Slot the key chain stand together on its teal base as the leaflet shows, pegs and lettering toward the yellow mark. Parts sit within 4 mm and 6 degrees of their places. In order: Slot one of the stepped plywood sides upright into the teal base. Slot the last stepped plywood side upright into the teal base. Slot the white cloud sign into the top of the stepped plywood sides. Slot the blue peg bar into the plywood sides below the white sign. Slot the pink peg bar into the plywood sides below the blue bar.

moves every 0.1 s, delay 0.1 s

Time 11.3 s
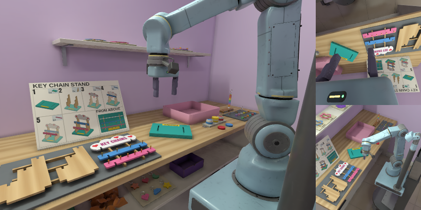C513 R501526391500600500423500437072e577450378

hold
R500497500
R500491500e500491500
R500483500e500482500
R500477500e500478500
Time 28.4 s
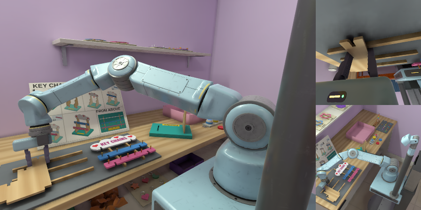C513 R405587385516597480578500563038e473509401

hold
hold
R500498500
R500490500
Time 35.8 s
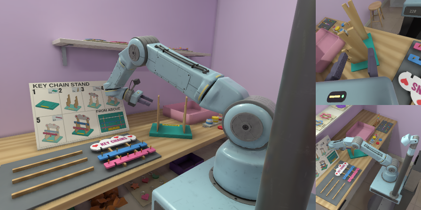C513 R489550456590541483474517405065e489489412

R466516475523520512500
R467516475523521510500
R469515476523523508500
R470514478522525507500
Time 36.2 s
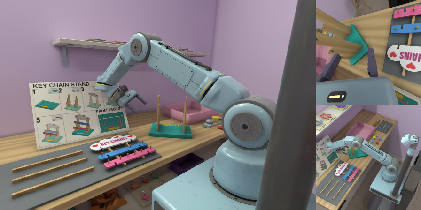C513 R475557445575562476443540428071e489486410

R471513479522525507500
R472512480522526506500
R472512481523527506500
R473512482523527506500
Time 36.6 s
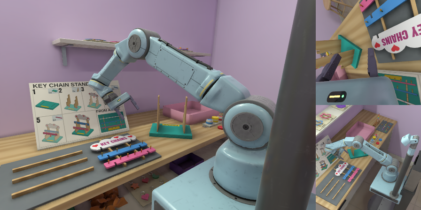C513 R462563436558577473419551471071e487484405

R474511482523528506500
R473511483523528506500
R472512483524529507500
R473511484524528508500
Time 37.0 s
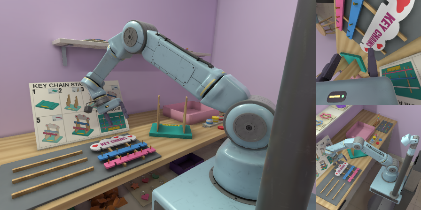C513 R451568429543588481413546517071e485480398

R474510484524527508500
R473511484524525509500
R474509485523522509500
R480507489518516508500
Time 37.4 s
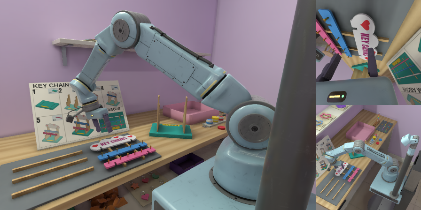C513 R438573421525597503428517567071e478477380

R486505492513511506500
R493503496507505503500
hold
R500500501
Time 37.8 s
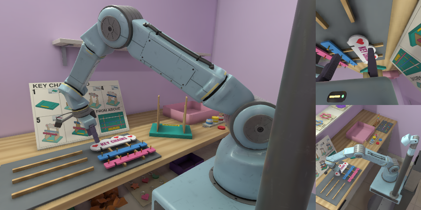C513 R433575418520597516438500578071e476478373

R500499500500500500500
R500502500
R503516503
R506530504
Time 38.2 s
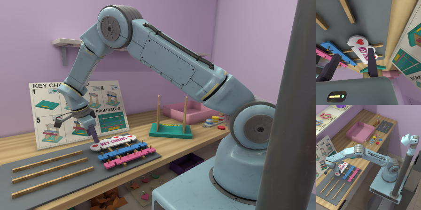C513 R433576419520597516437500578071e475479373

R505528503
R503517501
R501509500
R500506500
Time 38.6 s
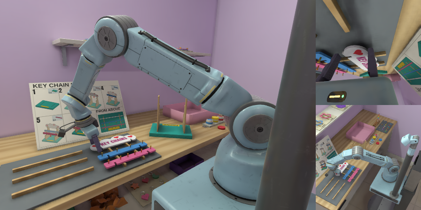C513 R435586420520597516438500578071e473483375

hold
R500501500
R500500500500500500460
R500500500500500500460
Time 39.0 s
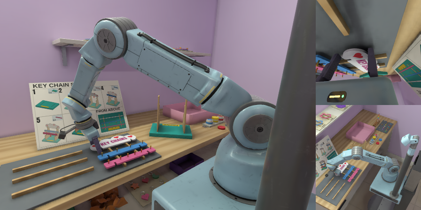C513 R435587420520597516437500578071e472484375

R500500500500500500460
R500500500500500500460
R500500500500500500490
R500500500500500500490
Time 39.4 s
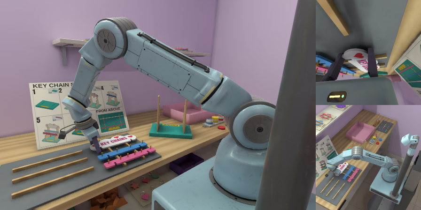C513 R435587420520597516438500578059e472484375

R500498500500500500490
R500487500
R500474500
R500462500
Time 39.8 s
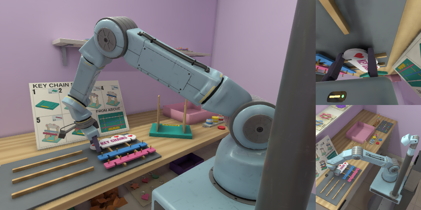C513 R435584420520597516438500578059e474481374

R500455500
R499451501
R499452501
R500453500
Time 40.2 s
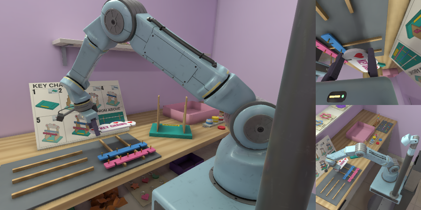C513 R434564420520597516437500578059e481470372

R500452500e517480498
R500451500
R500452501
R499454500
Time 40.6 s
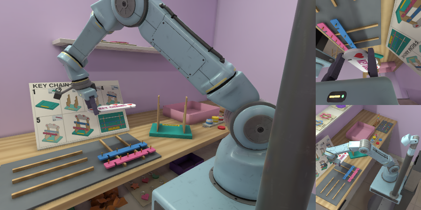C513 R435545420520597516438500578059e486464371

R499456500
R500463500
R500473500
R500486500
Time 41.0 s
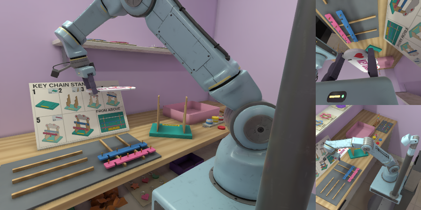C513 R435525420520597516438500578059e491458370

hold
R500500500
hold
B500499500
B500493500
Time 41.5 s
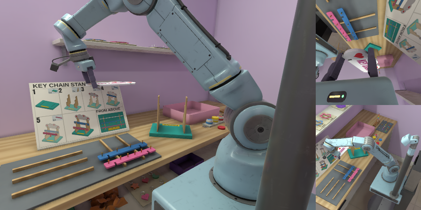C513 R435523420520597516438500578059e492458369

B500482500
B500470500
B500459500
B500450500
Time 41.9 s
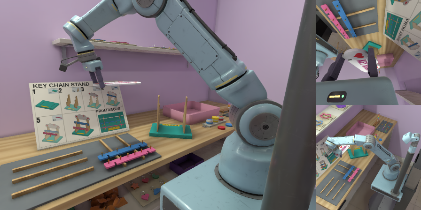C513 R444523427520597516438500578059e501458377

B500443500
B500439500
B500438500
B500440500
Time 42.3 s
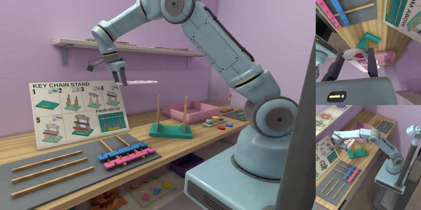C513 R464523444520597516438500578059e521458394

B500446500
B500453500
B500461500
B500471500
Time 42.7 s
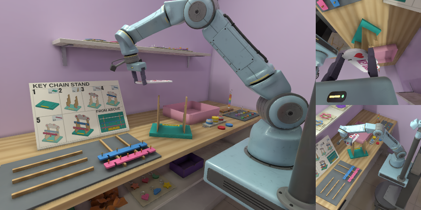C513 R481523458520597516438500578059e538458407

B500484500
hold
hold
hold
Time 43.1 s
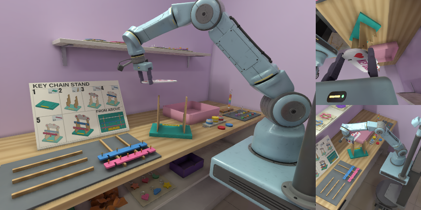C513 R483523460520597516438500578059e541458410

hold
hold
hold
R506499500494490504500
R512499501487480509500
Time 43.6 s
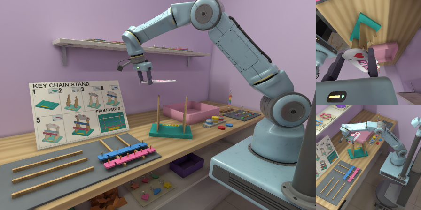C513 R484523460517598514433501574059e543456411

R516496502483476513500
R516495501482473514500
R517494501483472516500
R519493501484473518500
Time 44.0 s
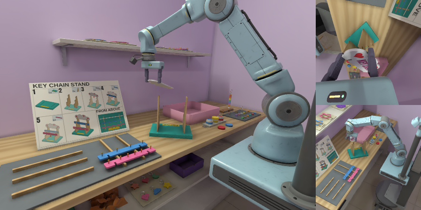C513 R491521461494599491409498542059e557448420

R520491501485474519500
R521490501485474520500
R522489502486475522500
R524489503487477524500
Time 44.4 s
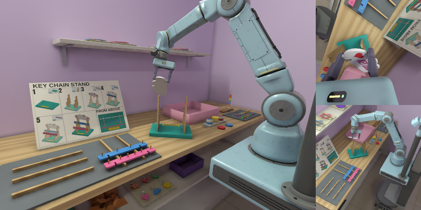C513 R500517461473589463404474507059e571445429

R526488502487478525500
R526488501488480525500
R528489502488481527500
R530490502488483528500
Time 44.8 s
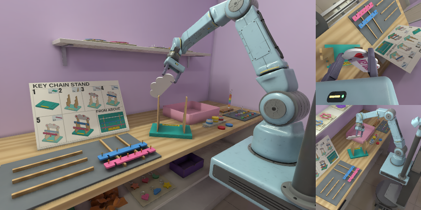C513 R510513461459570441419443489059e580445436

R531492502488484529500
R531494501489485529500
R533499501489487529500
R536505501488487529500
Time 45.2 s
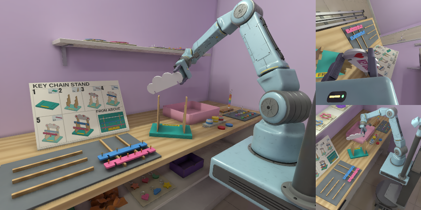C513 R526510462452533419459409488059e594450451

R536514499488486528500
R533522498490486525500
R526524498493489518500
R517521497496492511500
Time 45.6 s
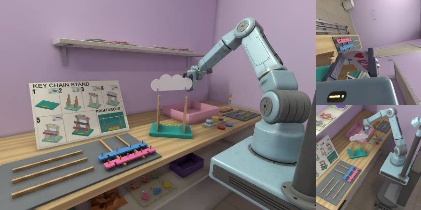C513 R540518461462503408496400498059e606464468

R508513497498495505500
hold
hold
R500500500
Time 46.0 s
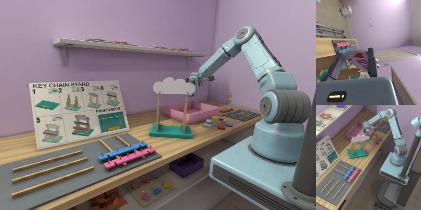C513 R542521461466500406500400500059e607468472

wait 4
R499500500
R499500499
hold
hold
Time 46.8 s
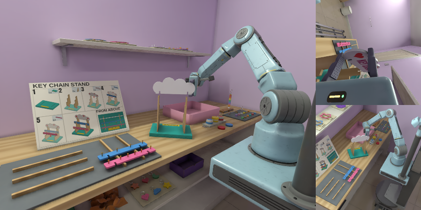C513 R542521460466500406500400500059e607468471

hold
R499505500501500502500
R498509499
R498511499500500502500
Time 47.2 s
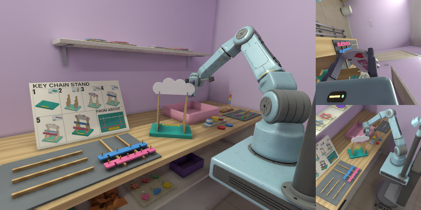C513 R541523460466500406501400499059e607469472

R499511499500500501500
R499512500
R499511500e495504503
R500509500
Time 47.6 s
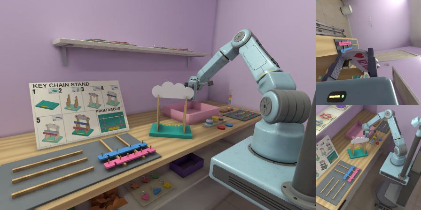C513 R541528460466500406502400499059e605472475

R500509500
R500508500
R500506500
R500503500
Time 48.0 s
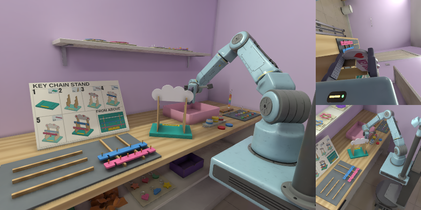C513 R541532460466500406502400499059e605474476

hold
hold
R500500500500500500510
R500499500500500500512
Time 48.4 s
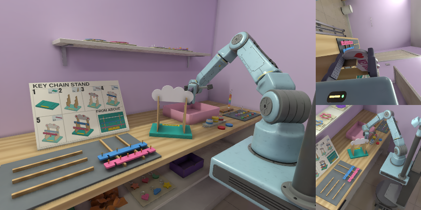C513 R541532460466500406502400499062e605474476

hold
hold
hold
R503500509
R507499519500500499500
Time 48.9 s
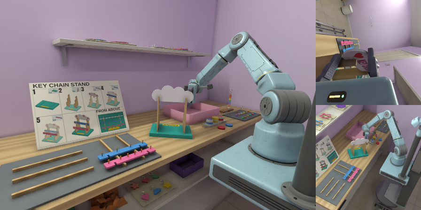C513 R541531460466500406502400499071e605475476

R506496521501503495500
R502491517502505488470
R495479509503507476500
R487470501503509465500
